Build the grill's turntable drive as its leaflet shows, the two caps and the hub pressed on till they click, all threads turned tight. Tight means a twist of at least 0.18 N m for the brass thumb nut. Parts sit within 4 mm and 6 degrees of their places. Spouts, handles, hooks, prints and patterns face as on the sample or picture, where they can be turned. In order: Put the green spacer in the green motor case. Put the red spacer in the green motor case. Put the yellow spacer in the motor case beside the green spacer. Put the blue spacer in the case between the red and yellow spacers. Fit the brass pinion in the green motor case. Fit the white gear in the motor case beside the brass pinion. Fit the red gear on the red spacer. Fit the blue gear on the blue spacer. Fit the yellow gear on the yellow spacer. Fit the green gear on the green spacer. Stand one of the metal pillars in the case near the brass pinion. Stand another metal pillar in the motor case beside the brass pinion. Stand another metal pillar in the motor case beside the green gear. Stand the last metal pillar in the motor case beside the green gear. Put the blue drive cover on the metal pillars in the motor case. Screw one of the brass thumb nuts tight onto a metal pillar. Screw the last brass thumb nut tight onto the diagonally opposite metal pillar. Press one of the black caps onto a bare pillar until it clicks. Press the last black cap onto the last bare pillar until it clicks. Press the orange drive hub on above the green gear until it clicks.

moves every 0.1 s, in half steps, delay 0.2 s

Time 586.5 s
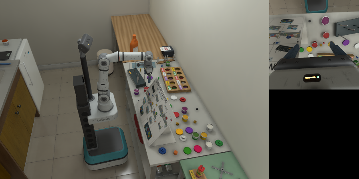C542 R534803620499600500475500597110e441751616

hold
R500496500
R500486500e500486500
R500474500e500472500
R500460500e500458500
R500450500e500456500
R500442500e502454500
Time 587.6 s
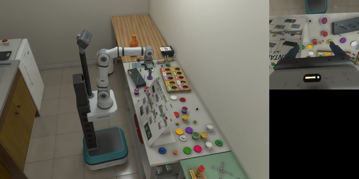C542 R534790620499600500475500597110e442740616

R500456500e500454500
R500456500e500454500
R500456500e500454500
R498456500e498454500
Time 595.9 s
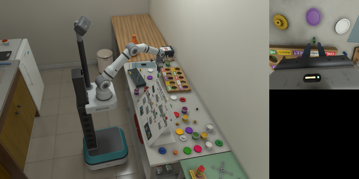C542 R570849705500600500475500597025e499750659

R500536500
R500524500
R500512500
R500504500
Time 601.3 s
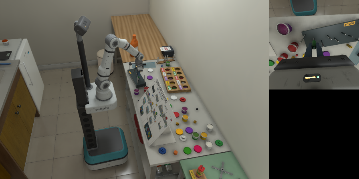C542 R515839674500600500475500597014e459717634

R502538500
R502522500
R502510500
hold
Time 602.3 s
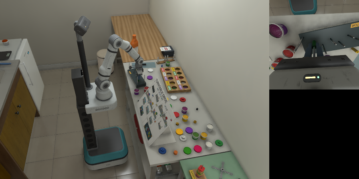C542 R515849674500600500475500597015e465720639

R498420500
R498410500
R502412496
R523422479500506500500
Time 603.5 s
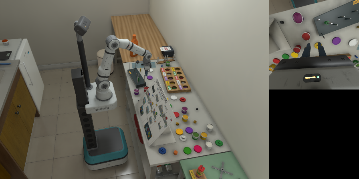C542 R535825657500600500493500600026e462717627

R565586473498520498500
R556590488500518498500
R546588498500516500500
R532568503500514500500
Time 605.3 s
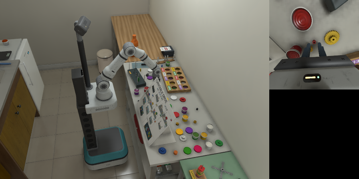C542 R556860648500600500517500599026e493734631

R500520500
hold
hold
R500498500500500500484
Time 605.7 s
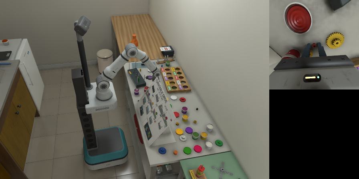C542 R556867648500600500517500599026e497737633

hold
hold
hold
hold
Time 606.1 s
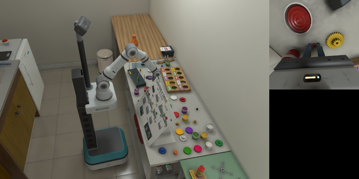C542 R556866648500600500517500599015e497737633

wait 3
R498484504500498500500
R497466512500496500500
R493436528500492500500
R486416543500488500500
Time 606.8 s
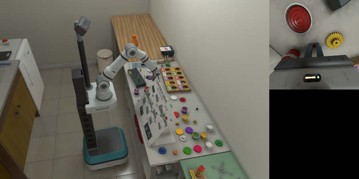C542 R556865649500600500516500599014e497737633

R478402555500486500500
R471402561500484500500
R461408566500484500500
R451416570500484500500
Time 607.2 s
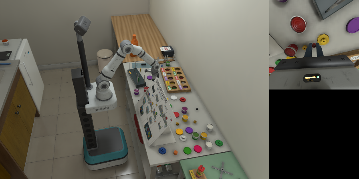C542 R553848657500600500508500600014e487730634

R439430573500484502500
R429444575500484502500
R419464576502484502500
R413478576502484500500
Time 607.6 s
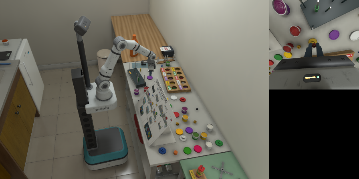C542 R543832671500600499497501600014e475723636

R407498574500484500500
R409514574500484502500
R415532572500484502500
R427540567502484502500
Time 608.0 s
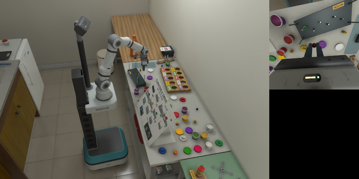C542 R525829686501600499486501599014e464719638

R446538552502488500500
R467528533502492500500
R487516517
R496508506
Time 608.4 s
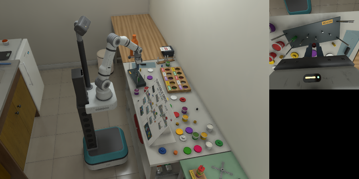C542 R512836699501600500476500597014e461720644

hold
R500500500
hold
hold
hold
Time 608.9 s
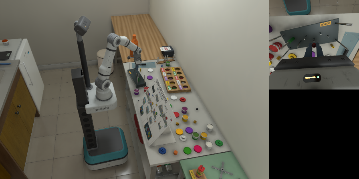C542 R511838700500600500475500597014e461721646

R500512500
R498524500
R498534500
R498532500
R498526500
R500520500
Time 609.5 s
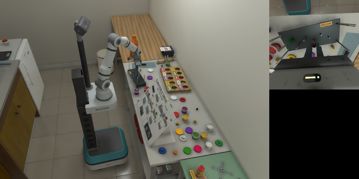C542 R511842700500600500475500597014e463722648

R500526500
R500536500
R500544502
R500542500
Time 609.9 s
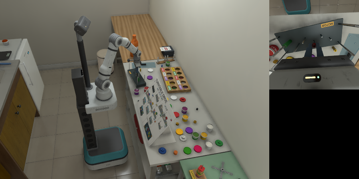C542 R511847700500600500475500597014e465723650

R498532500
R500520500
hold
R500504500
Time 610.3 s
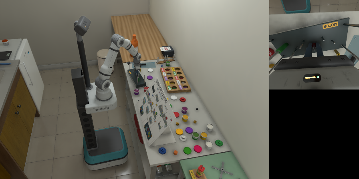C542 R511855700500600500475500597014e468726654

hold
hold
R500500500
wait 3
R500500500500500500510
R500500500500500500509
hold
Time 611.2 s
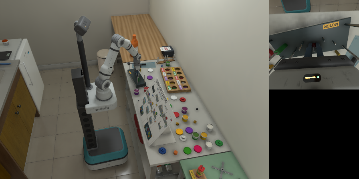C542 R511856700500600500475500597014e469727654

hold
R500494500
R500482500
R498462500
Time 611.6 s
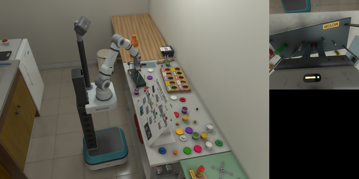C542 R511856700500600500475500597023e469727654

R498438500
R505430514500504500503
R516446545500512500500
R527474577498520502500
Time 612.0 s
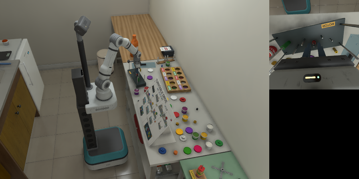C542 R511847700500600500475500597023e466724651

R534498599498524502500
R534512603500524500500
R532520597502524500500
R528526583502520500500
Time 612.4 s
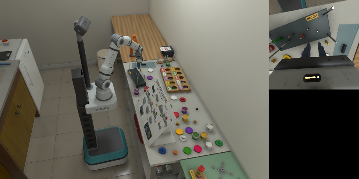C542 R517842716500600499489501599026e467727656

R520528557502516500500
R511524530
R504512510502504498500
R500504502
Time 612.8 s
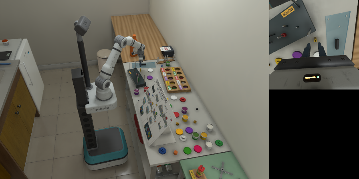C542 R522848730500600500502500600026e473737668

R500500500500502500500
R500500500
hold
hold
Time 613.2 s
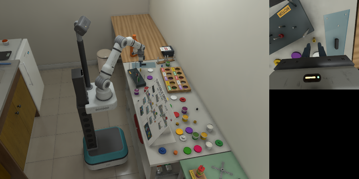C542 R522848731500600500503500600026e474738669

hold
R498508500
R500518500
R500534500
R500544500
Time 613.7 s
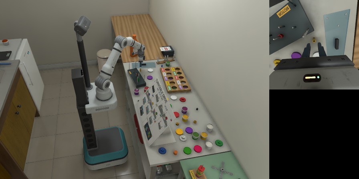C542 R522850731500600500503500600026e474738669

R498548500
R498544500
R500534500
R500526498
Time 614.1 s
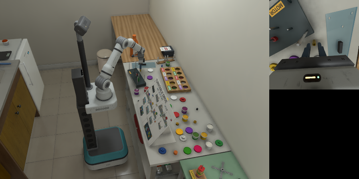C542 R522858731500600500503500600026e476742672

hold
R500504500
hold
R500500500500500500484
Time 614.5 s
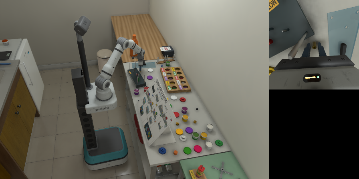C542 R522862731500600500503500600026e478744674

hold
hold
hold
hold
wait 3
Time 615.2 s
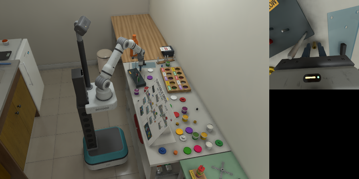C542 R522863731500600500503500600024e478744674

hold
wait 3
R500484500500496500500
R500466498500492500500
R500434494500484500500
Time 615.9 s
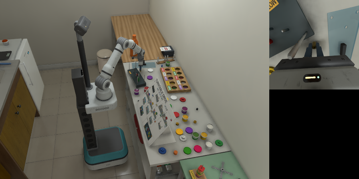C542 R522862731500600500503500600013e478744674

R497412486500478500500
R497396472500472500500
R494396456500470500500
R493404440498468500500
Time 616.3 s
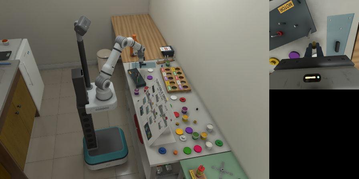C542 R522849729500600500491500600013e475739669

R493416428498468500500
R492428414498468500500
R492442404500470500500
R489458394500470500500
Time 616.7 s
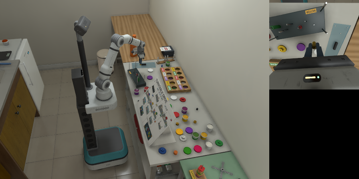C542 R521830717500600500469500595013e468728657

R489476392498468500500
R489496394498470500500
R492512402498472500500
R495522430498478500500
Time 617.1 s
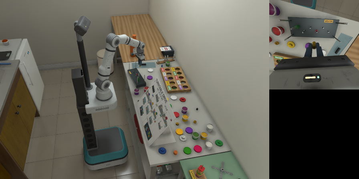C542 R518823696500600501449499586013e460719642

R498524462498486498500
R499518488
R500510496500498500500
hold
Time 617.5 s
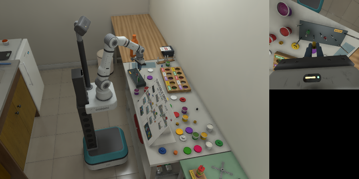C542 R517827684500600500438500579013e457716635

hold
hold
hold
hold
R498512500
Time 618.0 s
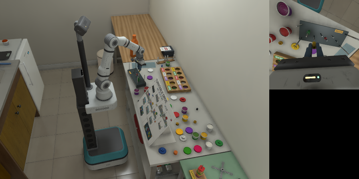C542 R517827684500600500438500579013e457717635

R498524500
R498534500
R500534500
R500528500
R500520500
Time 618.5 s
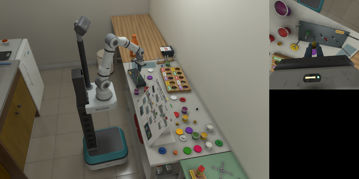C542 R517831684500600500438500579013e459717636

R500524500
R500534500
R500550500
R500558500
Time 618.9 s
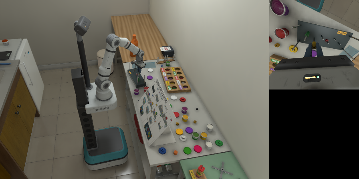C542 R517837684500600500438500579013e461718638

R500556500
R500546500
R500532500
R500520500
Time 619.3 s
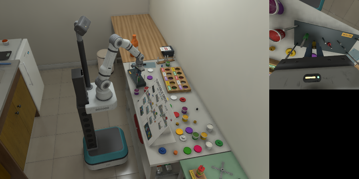C542 R517847684500600500438500579013e466721643

hold
hold
R500502500500500500510
R500502500500500500509
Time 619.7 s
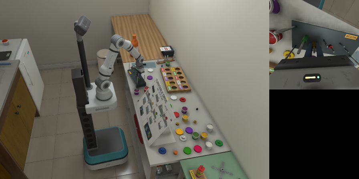C542 R517852684500600500438500579013e469723645

hold
hold
R500496500
R500482500
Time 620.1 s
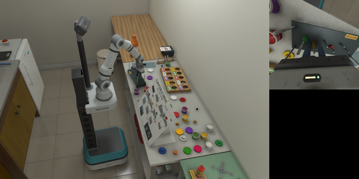C542 R517852684500600500438500579022e469723645

R500462500
R498434500
R502418504500500500503
R523426525502502496500
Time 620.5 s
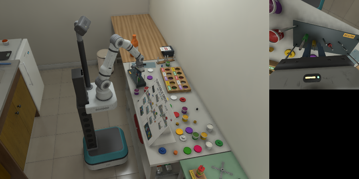C542 R517847684500600500438500579022e467722643

R550450552504502494500
R573478575506504492500
R584494587508504492500
R588502590510506490500
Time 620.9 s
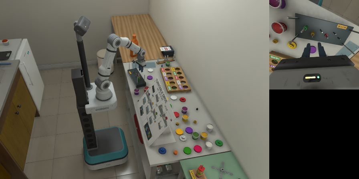C542 R523834690503600502439500579025e463720640

R588506590510506490500
R588510590507504488500
R588514590507504488500
R588516590507504488500
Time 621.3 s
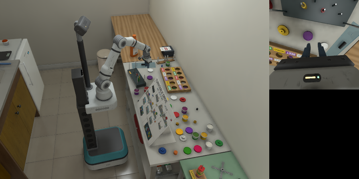C542 R541835708509599507442500582025e473727650

R588518590509506488500
R588520590509506488500
R588522590509504488500
R588524588507504488500
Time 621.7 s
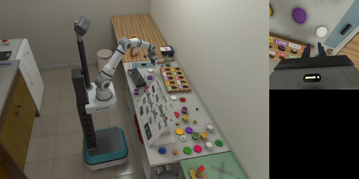C542 R558838726518598511445500583025e484739661

R586528588507504488500
R582534585507506488500
R575538579508504490500
R557538558506504492500
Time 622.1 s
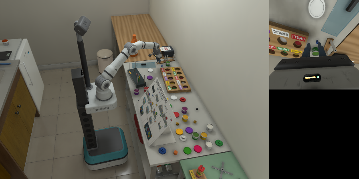C542 R575843744525596515447500585025e494757673

R535532533506502494500
R515518513
R506506504
R502502502500500498500
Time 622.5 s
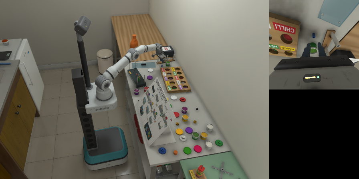C542 R585850754530594518449500586025e501777680

hold
hold
hold
hold
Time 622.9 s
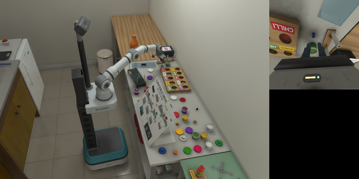C542 R586851754531593518449500586025e501778681

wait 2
R498508500
R498518500
R500534498
R500544498
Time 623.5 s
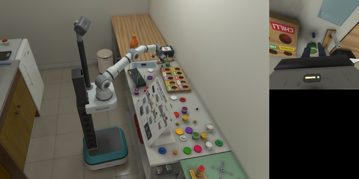C542 R586852754531593518449500586025e501778681

R500550498
R500544500
R500534500
R500524500
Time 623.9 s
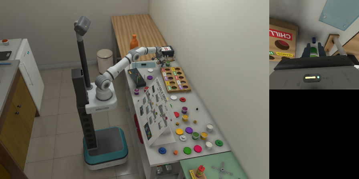C542 R586860754531593518449500586025e502781681

R498514500
hold
hold
R500498498500500500484
